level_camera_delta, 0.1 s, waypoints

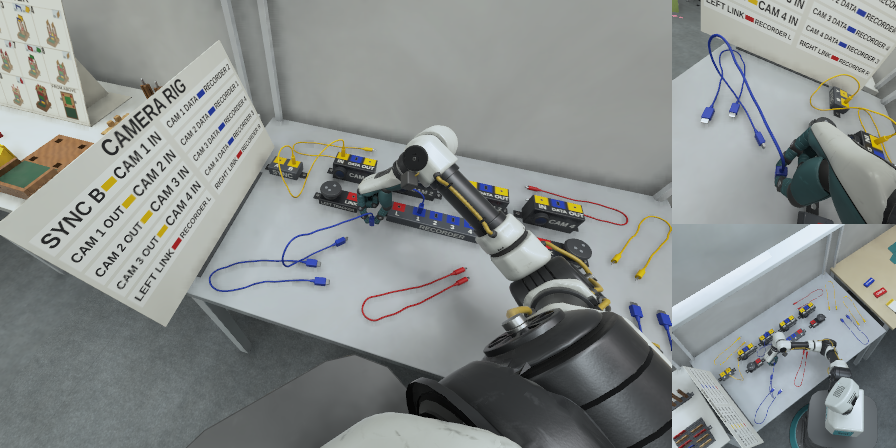R 98 551 432, 2 97 -26, -90 13 41, 0, tips 11 36 123, 17 56 125, 7 45 63, -10 43 56, -22 42 51. Base. Head -29 50. Camera 1403, 2 80 60, 100 -2 0

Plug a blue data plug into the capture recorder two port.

R498499500500500500501t507525489i504474487m500500501r500500500l501500500 B499489495 E499500
